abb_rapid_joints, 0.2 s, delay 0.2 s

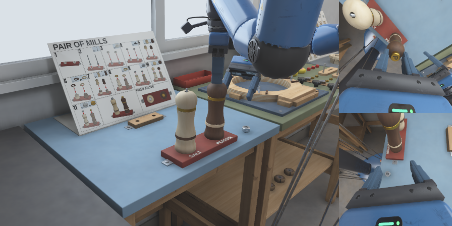R joints 7 4 83 43 -102 73, 417 -108 105, -17 69 -71, 97 24 0, 77. L joints -32 4 109 0 -114 -112, 393 19 187, 0 0 -100, 58 -81 0, 37. Torso joints 824. Base. Camera -141 687 422, 68 -63 -38, -67 -74 0
T_ROB_R: MoveAbsJ [6.9,4.1,82.8,42.6,-102.3,72.7], vmax, fine, tool0;
T_ROB_R: g_MoveTo 77.4;
T_ROB_L: MoveAbsJ [-32.0,4.3,109.2,0.2,-113.6,-112.2], vmax, fine, tool0;
T_ROB_L: g_MoveTo 37.1;
Set_torso [824.1];
Set_base [0.0,0.0,0.0];

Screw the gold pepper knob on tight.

T_ROB_L: MoveAbsJ [-32.0,4.2,109.4,0.2,-113.5,-61.2], vmax, fine, tool0;
Set_base [-0.1,0.0,0.0];
